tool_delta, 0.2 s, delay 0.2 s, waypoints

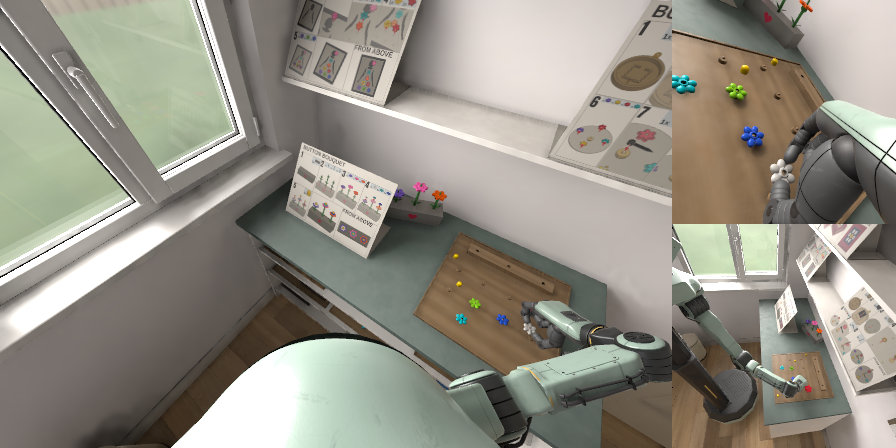R 579 765 234, 0 100 0, -5 0 100, 13, tips 23 33 128, 23 78 130, 8 52 81, -13 49 73. Base. Camera 1618, 0 77 64, 100 0 0

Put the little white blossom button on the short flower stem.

R551579476500499500487t500502499i501496499m500501498r500501498 B500500500
